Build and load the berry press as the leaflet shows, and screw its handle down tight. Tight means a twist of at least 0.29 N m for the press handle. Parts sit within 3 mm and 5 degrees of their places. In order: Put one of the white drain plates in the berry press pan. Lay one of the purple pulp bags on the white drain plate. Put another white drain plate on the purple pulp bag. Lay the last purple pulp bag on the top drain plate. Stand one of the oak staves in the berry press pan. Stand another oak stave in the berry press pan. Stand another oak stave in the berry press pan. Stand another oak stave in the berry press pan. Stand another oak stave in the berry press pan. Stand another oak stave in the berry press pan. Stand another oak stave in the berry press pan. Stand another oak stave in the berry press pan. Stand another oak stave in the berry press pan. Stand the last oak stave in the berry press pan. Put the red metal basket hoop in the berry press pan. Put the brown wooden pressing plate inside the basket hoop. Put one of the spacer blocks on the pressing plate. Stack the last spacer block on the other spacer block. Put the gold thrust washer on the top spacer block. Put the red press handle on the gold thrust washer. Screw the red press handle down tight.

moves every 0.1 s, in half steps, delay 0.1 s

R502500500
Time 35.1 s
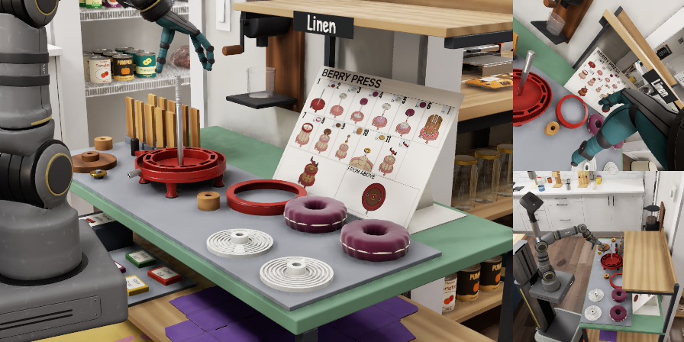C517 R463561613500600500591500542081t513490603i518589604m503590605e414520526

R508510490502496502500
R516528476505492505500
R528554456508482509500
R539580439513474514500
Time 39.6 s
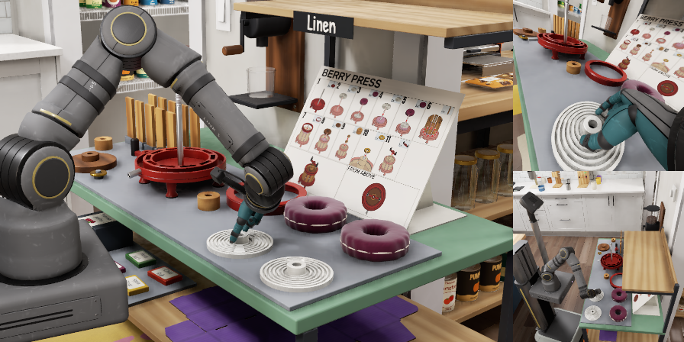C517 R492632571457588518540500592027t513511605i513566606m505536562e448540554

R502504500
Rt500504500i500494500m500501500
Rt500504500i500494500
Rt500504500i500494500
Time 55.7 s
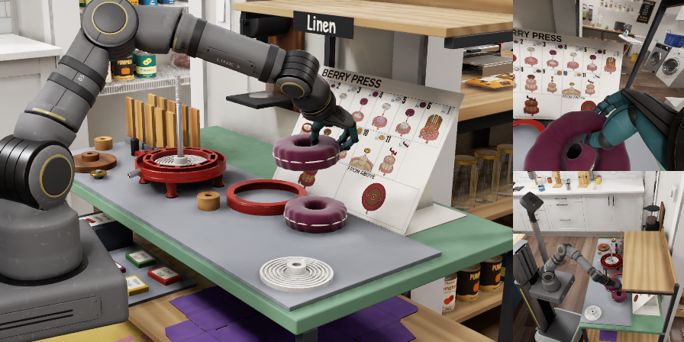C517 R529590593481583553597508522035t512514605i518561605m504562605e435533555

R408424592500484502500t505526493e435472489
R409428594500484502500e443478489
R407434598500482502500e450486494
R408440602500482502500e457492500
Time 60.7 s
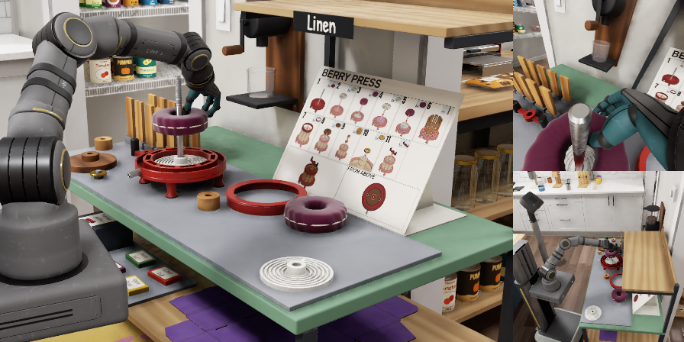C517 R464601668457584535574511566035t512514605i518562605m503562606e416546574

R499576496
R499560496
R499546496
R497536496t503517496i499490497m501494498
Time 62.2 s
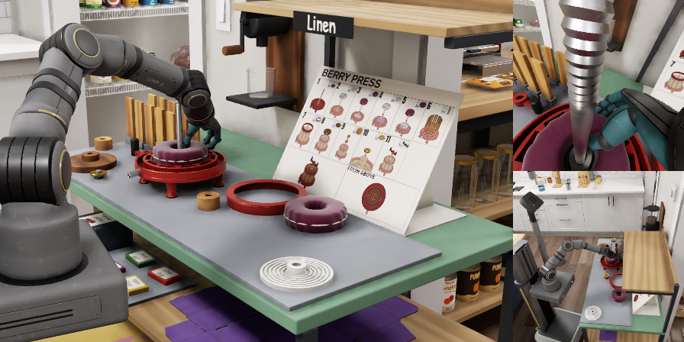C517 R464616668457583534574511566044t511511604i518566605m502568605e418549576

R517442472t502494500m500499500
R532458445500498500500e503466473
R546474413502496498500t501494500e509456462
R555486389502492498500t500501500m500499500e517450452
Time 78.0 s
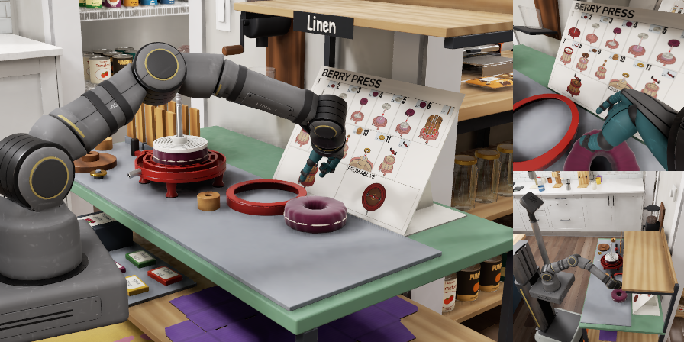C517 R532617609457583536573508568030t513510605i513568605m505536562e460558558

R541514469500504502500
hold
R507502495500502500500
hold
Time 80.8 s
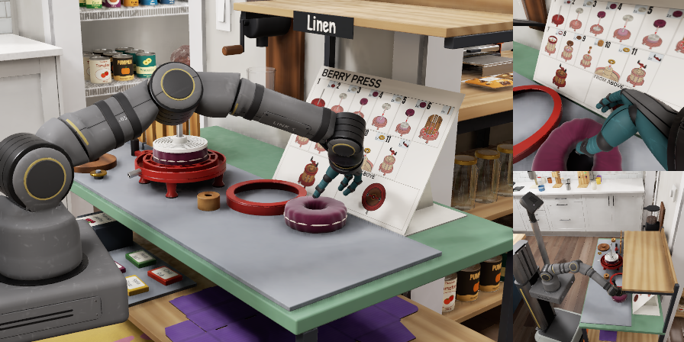C517 R537625606457582537574509567060t513503605i518575606m504577605e465564556

R500536498t500506500i500495500m500494500
R500524498t500511500i500490500m500490500
Rt500512500i500489500m500488500
R500504500t500511500i500489500m500488500
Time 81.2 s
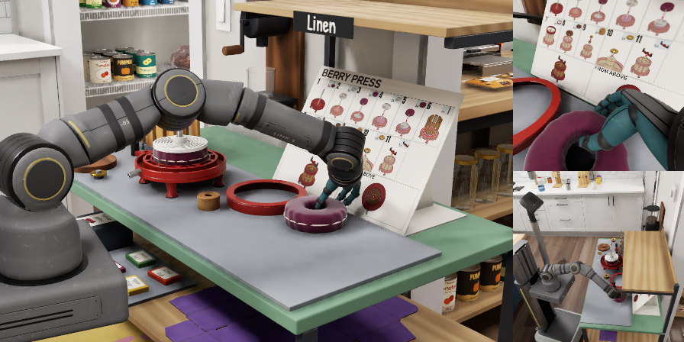C517 R537630606457582537574509567041t513512605i518565606m504567605e466566556

Rt500502500i500498500m500499500
Rt501512498i500493498m500497499
Rt502523494i499486496m500494498
Rt502528491i499482495m500491497
hold
Rt503529491i500480495m500488497
hold
R500486500e493496505
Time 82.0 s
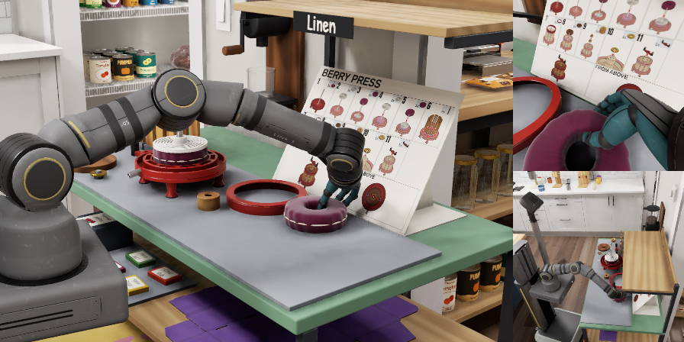C517 R537630606457583537574509567035t512515604i518562605m504564605e466566556

R496464501e491486508
R482438512
R462420524
R440406538t506529491i498483495m500489497
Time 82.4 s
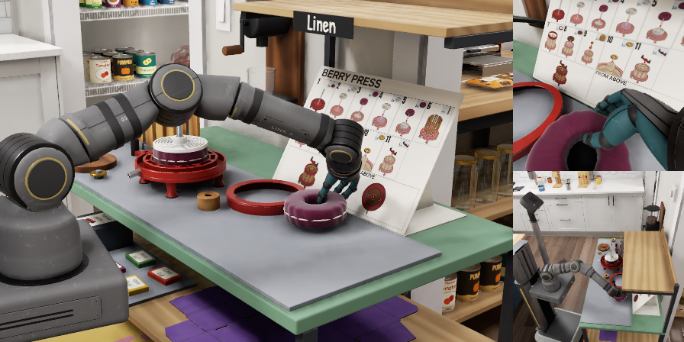C517 R534623608457583537574508567035t510515604i519561605m504565605e462561558

R424400548t507528491
R417396553
R413396556t507527492m500490497
R413398556t506527492i500483496m500490498
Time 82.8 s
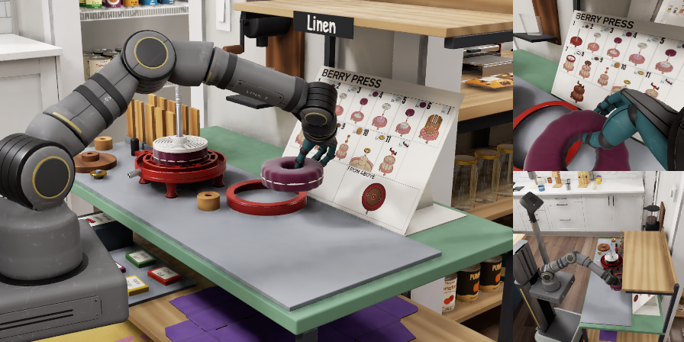C517 R521606616458583537574508566035t512515604i517561605m503564605e450547561

R413398556m500491498e421442501
R413398556e424450499
R413396556
R414398558t504526493i499484496
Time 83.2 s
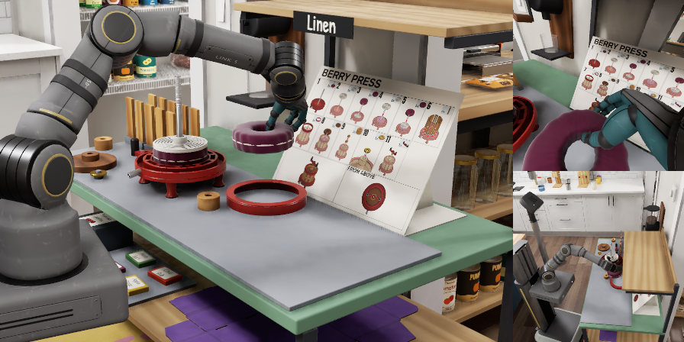C517 R507590626458583537574508566035t513515605i518561605m503564605e437538560

R414398560
R415404564
R416408570
R416414578
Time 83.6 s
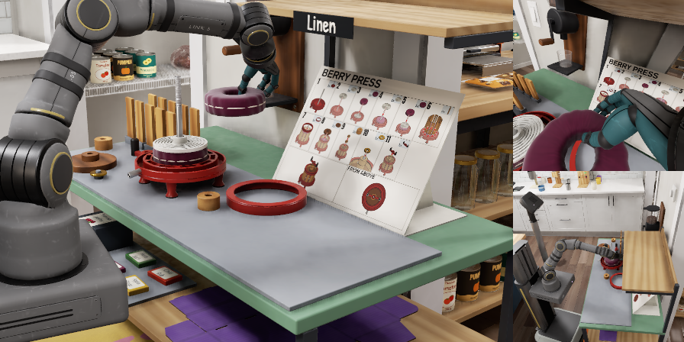C517 R493574636458583537574508566035t512515605i518561605m503564605e428533558

R417420584e467506521
R414432591e471516530
R411452597
R412472599
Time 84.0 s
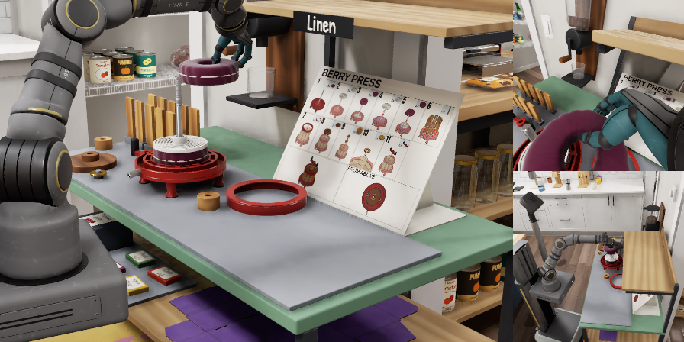C517 R478563651458583537574509566035t512515605i518561605m503564605e423535562

R417488596
R432500581
R451506559
R470506534
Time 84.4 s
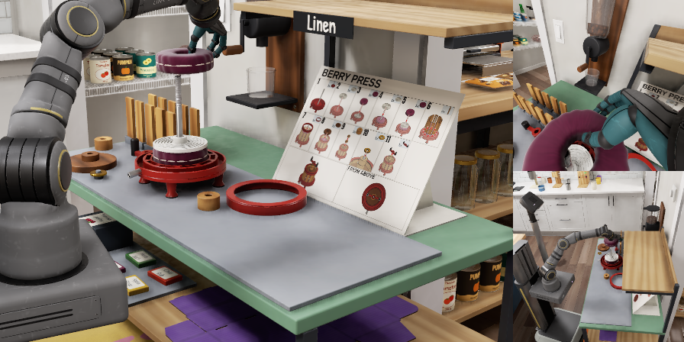C517 R466562666458583537574509566035t513515605i518562605m503564605e421540569

R485502515
hold
hold
R502498498
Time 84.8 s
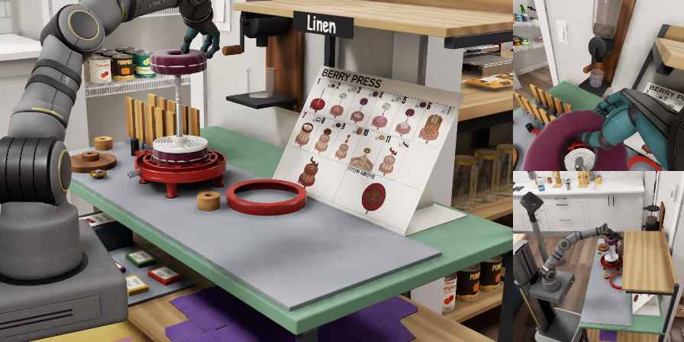C517 R464563668457583537574508567035t512515605i518561605m503564605e421541570

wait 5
R501496496
R503496495
hold
hold
hold
R499514496496500503500
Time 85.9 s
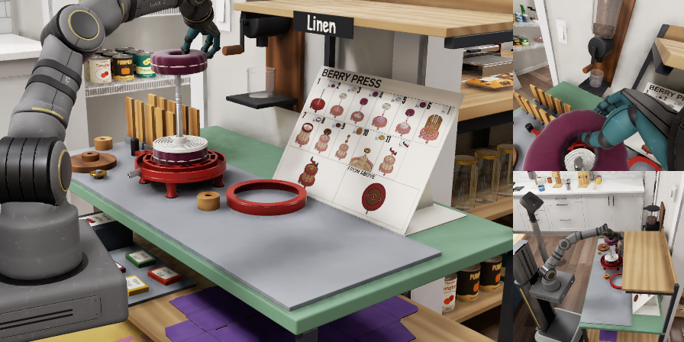C517 R464563668457583537574508567035t512515605i518561605m503564605e421541570

R500534498495500503500
R500560498
R500578498496500503500
R499588496e480502504
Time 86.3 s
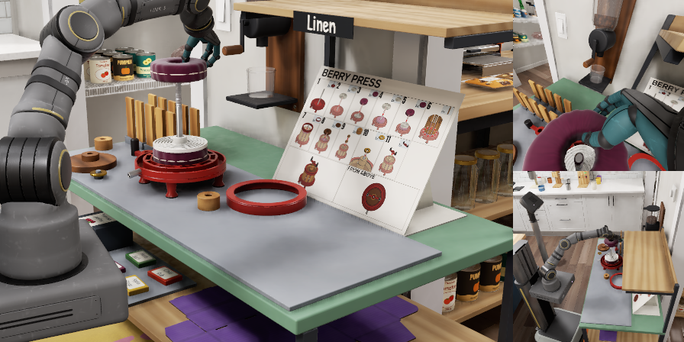C517 R464571668456583535574511566035t512515605i518562605m503564605e420541570

R499592496e483506507
R501592496
R502592498
R502588498
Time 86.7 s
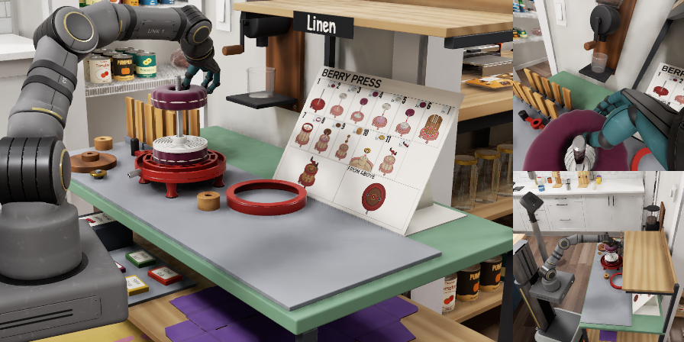C517 R464587668456583535574511566035t512515605i518562605m503564605e418542571

R502580498
R499566496
R499552496
R497540496
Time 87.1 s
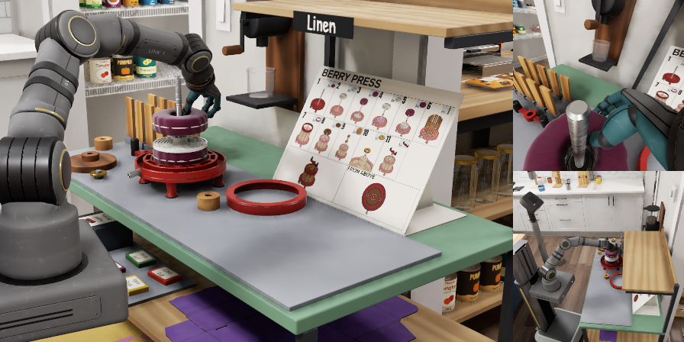C517 R464600668456583535574511566035t512515605i518561605m503564605e418544572

R497532496t504520495i499488497m500493498
R500522498t501507499i500496499m500498499
R500512498t500499500i500501500m500501500
Rt500499500i500501500m500501500
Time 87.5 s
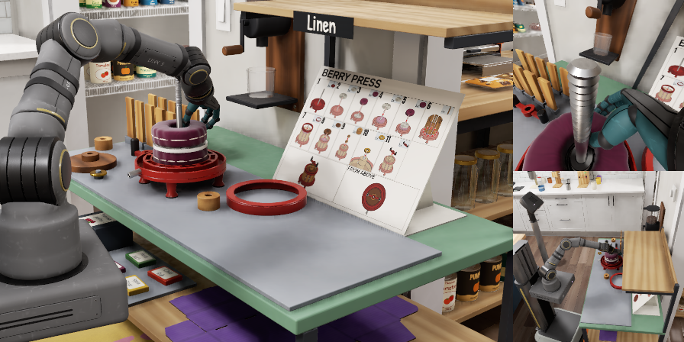C517 R463604668456583535574511566038t512514605i518563605m503565605e418544573

R500500498500500500500t500499500i500502500m500502500
Rt501498500i500502500m500502500
Rt501497500i500503500m500503500
Rt501496499m500501500
Rt501495499m500499500
R499486496m500498500
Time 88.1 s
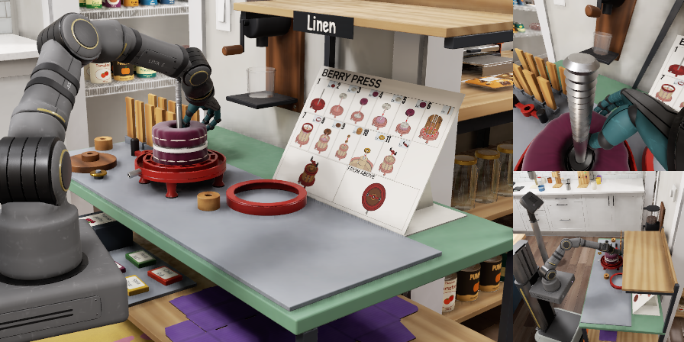C517 R464605668456583535574511566042t512513604i518566605m503568605e419545573

R499464496t501495500
R506444489t501495500
R515436475t502495500e495480483
R528430454t502495500
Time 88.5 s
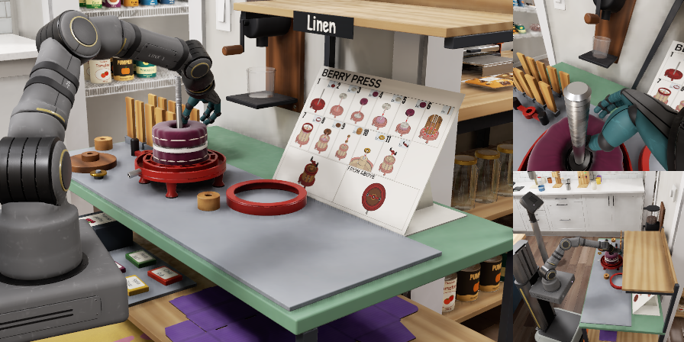C517 R465598667456583535574511566043t513511604i518566605m503566605e418543571

R535418432
R540406416t500500501
R541400408t499504500
R538398405t499505500
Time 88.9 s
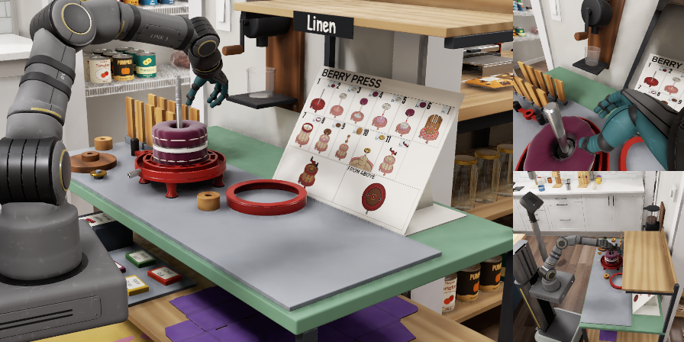C517 R470584655456583535574511566046t513508604i518566605m503566605e418535563

R534396406
R531398408
R530402413t500502500
R524418426e500478457
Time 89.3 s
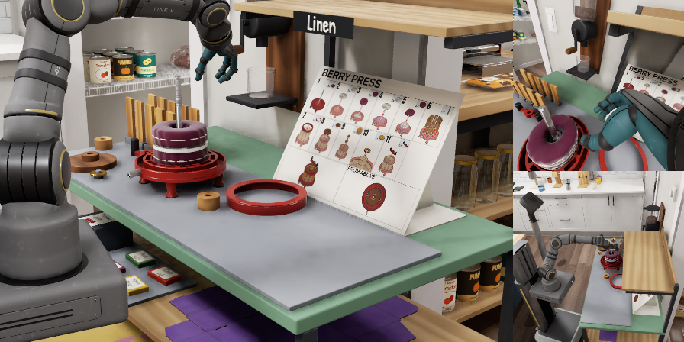C517 R475567640456583535574511566042t512511604i518566605m503566605e419528552

R519436443
R511460463
hold
hold
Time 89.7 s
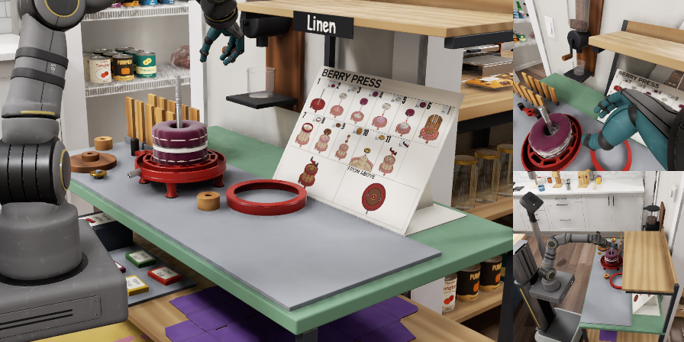C517 R478559632456583535574511566041t513512604i518566605m503566605e419526548

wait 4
R502500500
hold
hold
B500502501
B500508502
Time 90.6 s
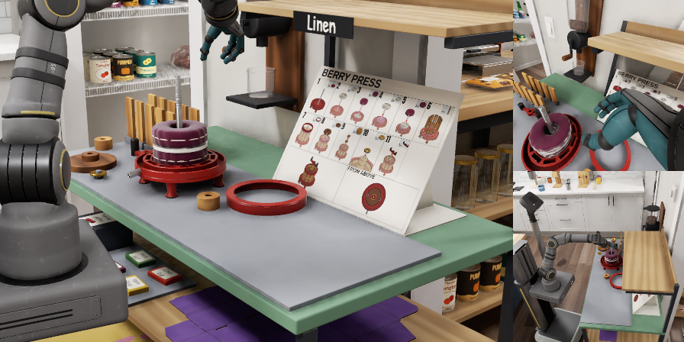C517 R478559632456583535574511566041t513512604i518566605m503566605e419526549

B499517504
B499527507
B499537510
B499545512
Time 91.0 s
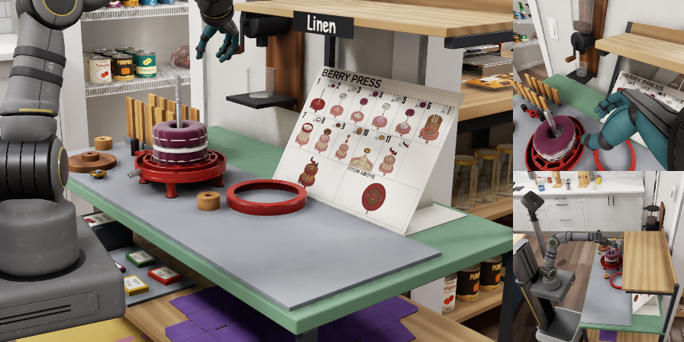C517 R473559640456583534573511567041t513512604i518566605m503566605e414526558

B498553514
B497559516
B497565517
B497570518
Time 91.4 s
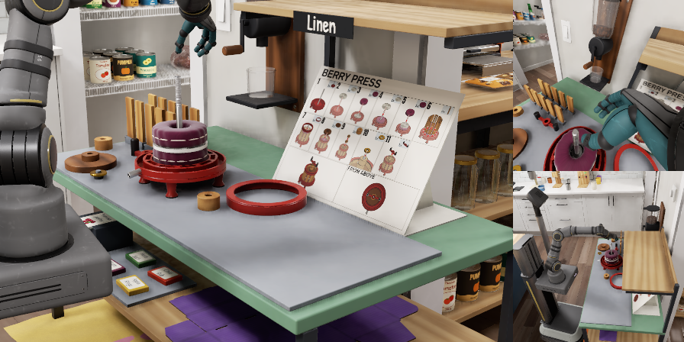C517 R458559662454583533570511570041t513512604i518566605m503566605e402526578

B497574519
B497576520
B497576520
B497576520
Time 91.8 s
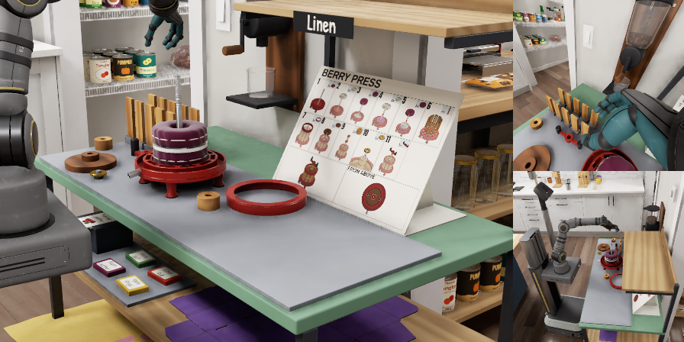C517 R436559691453583530566511574041t513512604i518566605m503566605e385526605

B497574520
B497571519
B497567518
B497562516
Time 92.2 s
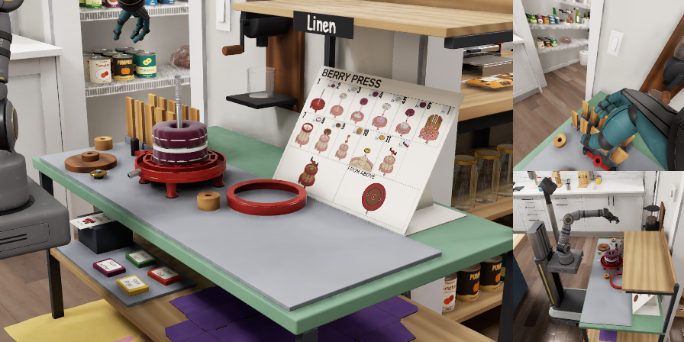C517 R413559719451583527562511577041t513513604i518566605m503566605e367526629

B498555514
B498548512
R504498497 B499539511
B499530508
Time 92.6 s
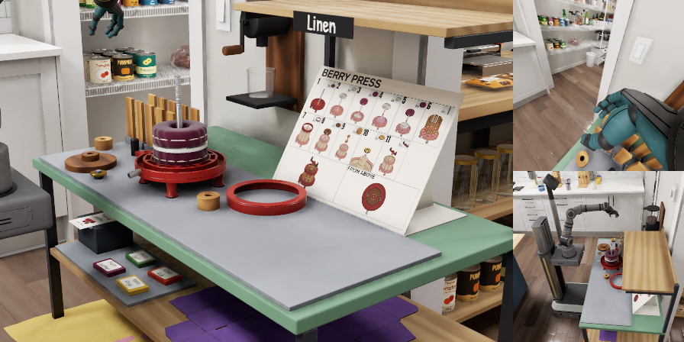C517 R395559738450583525559511580041t513513604i518566605m503566605e353526646

B500521506
B500512503
hold
hold
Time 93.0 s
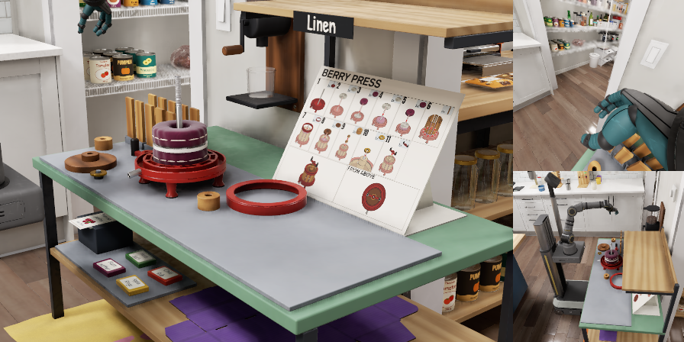C517 R389559745450583525558511581041t513513604i518566605m503566605e349526650

hold
hold
hold
hold
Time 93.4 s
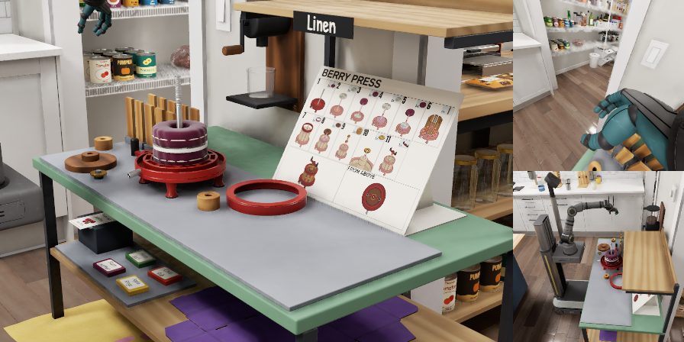C517 R389559745450583525558511581041t513513604i518566605m503566605e349526651

R505500497i500499500
R518510488497502496500t500505500i500495500m500495500
R536522477495504493500
R561540457489508486500i500495500m500495500
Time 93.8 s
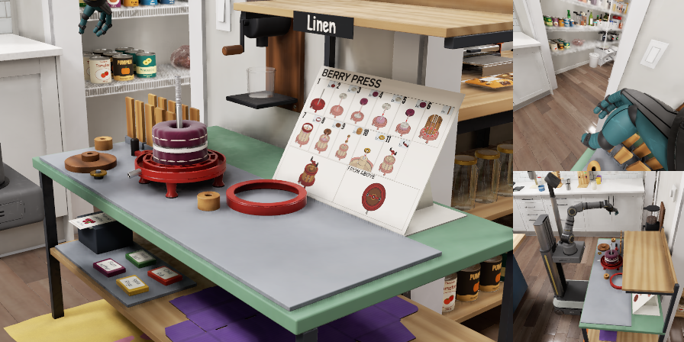C517 R391560744451584524559511580034t513516604i518563605m503563605e350526650

R582556443486510480500t500504500i500496500m500496500
R595566434483512477500t500501500i500498500m500499500
R600570431481512477500t501510498i500493498m500497499
R602572429481514475500t500499500i500499500m501500500
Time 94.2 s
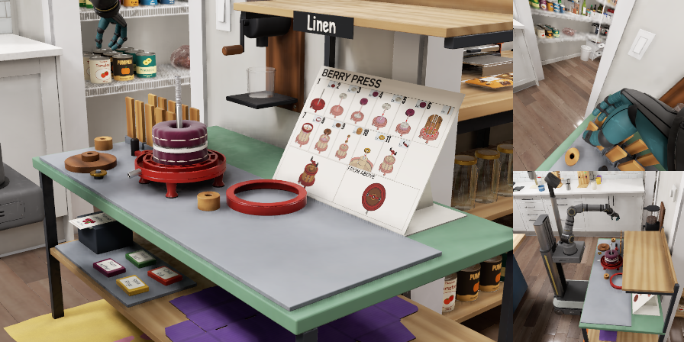C517 R405570734463591519565511575026t513520604i518558605m503559605e351525649

R602572427480514473500t500507499i500495499m500497500e505506513
R602572427480514473500t500498501i500502501m500500501
R600572427478514474500
R602572429480514473500t500497501m500501500
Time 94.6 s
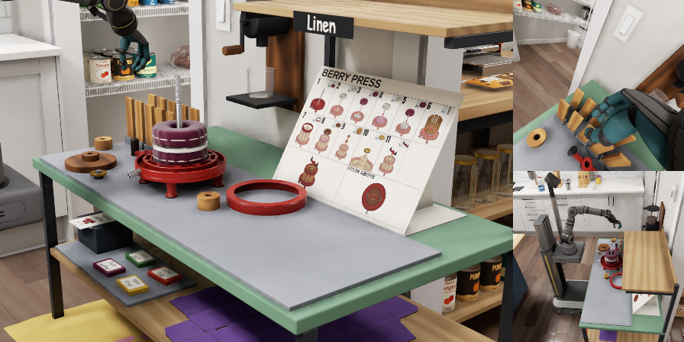C517 R422582722477597511572509569023t513522604i518557605m503558605e353527652

R600572429481514475500
R597570432483512475500i500501500
R588564438484512479500
R570552451486510482500
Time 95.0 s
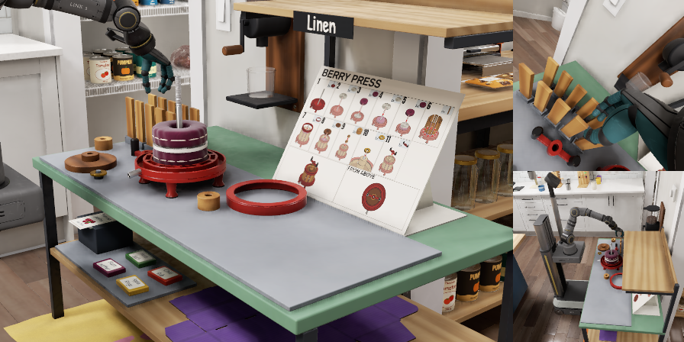C517 R439594710491600502578505563026t513520605i518558605m503559605e356529656

R552538465489508488500e513518526
R529522480e505512517
hold
R503502495500500498500
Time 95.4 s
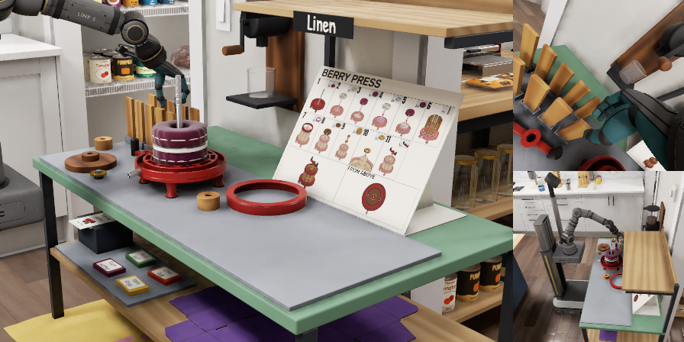C517 R446599706497600498580504560026t513520605i518559605m503559605e358532659

hold
hold
R502500500
hold
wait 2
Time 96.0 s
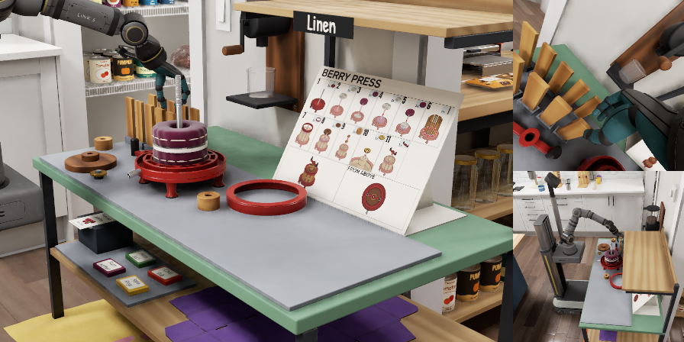C517 R446599706497600498580503560026t513520605i518559605m503559605e358532659

R502518500
R502536500
R502548500
R502544500t500504500i500497500m500497500
R502530500t500506500i500495500m500495500
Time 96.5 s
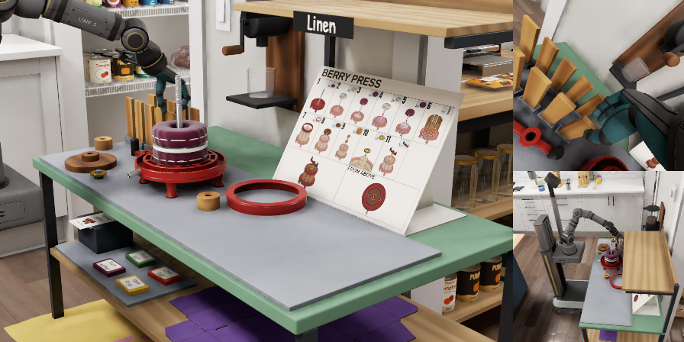C517 R446605706497600498580503560026t513520605i518559605m503559605e359533660

Ri500495500
R500506500t500505500i500494500m500495500
Rt500505500i500494500m500495500
Rt500505500i500494500m500495500
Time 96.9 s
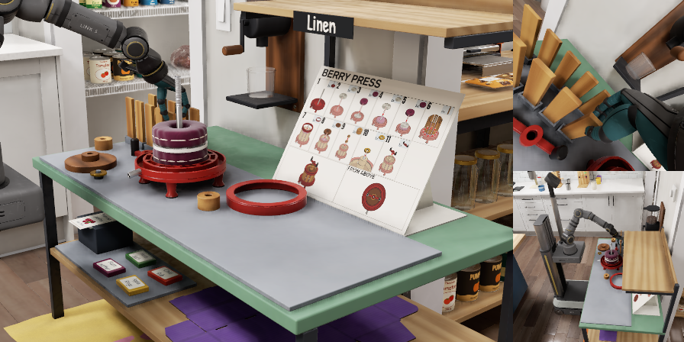C517 R446608706497600498580503560013t513527605i518552606m503553605e360533661

Rt500505500i500494500m500495500
Rt499500500i500498500m500495500
Rt500503499i500497499m500499500
R502486500t500506498m500500499
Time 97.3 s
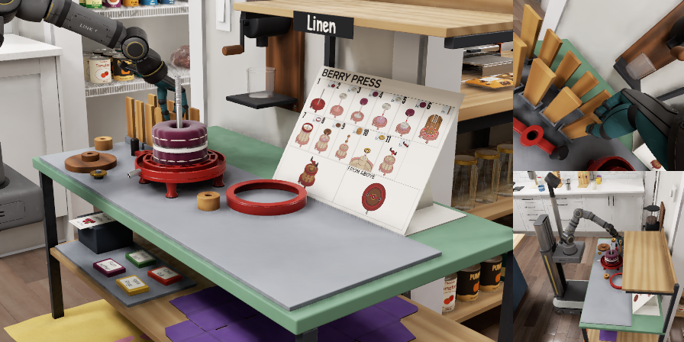C517 R446608706497600498580503560008t513528605i518548606m503548606e360533661

R502462500
R509440494500504500500
R521430482500512500500t501504499i500497499
R538428468500524500500
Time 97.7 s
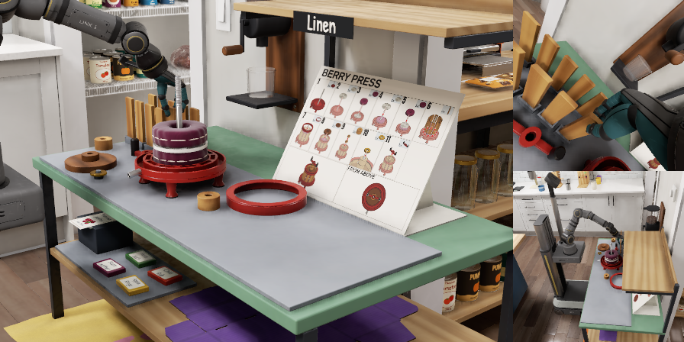C517 R446602706497600498581503559007t513529605i518548606m503549605e359532660

R556428454500538500500
R567424446500546500500e513520526
R574424440500550500500
R573426437500550500500
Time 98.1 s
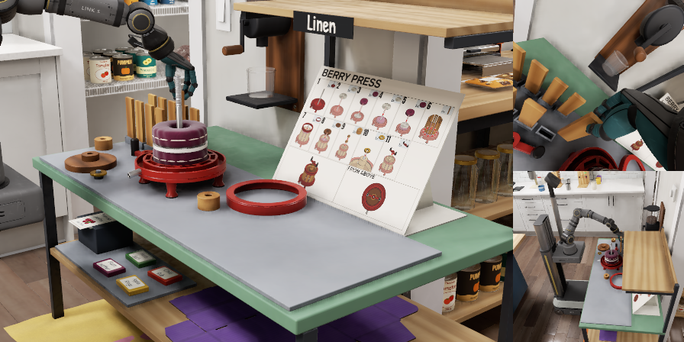C517 R455590698497600499591503541007t513529605i518548606m503549605e360534662

R570434433500550500500
R565444426500550500500
R562456420500550500500
R556468411500550500500
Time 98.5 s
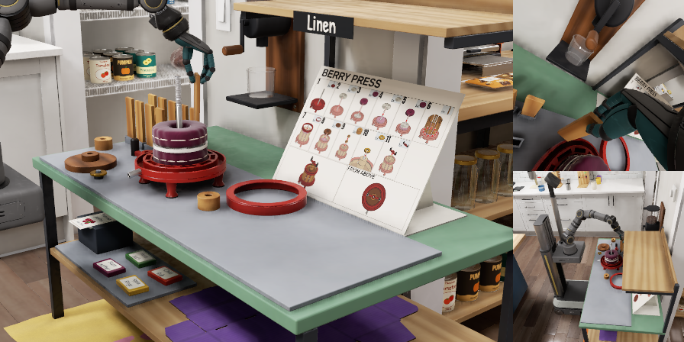C517 R466579687496600500599504514007t513529605i518548606m503549605e367538665

R551480406500550500500
R544490402500550498500e536522505
R537500399498550498500
R527506401498550498500
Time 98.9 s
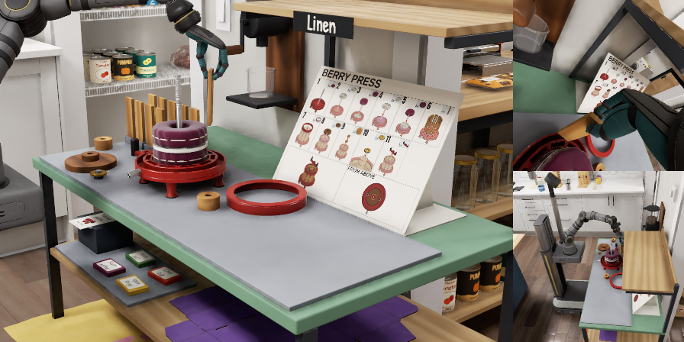C517 R475576672496600501599504485007t513529605i518548606m503549605e374541665

R513510404500550500500
R499514411500548500500
R486518419500546500500
R483518434500540500500
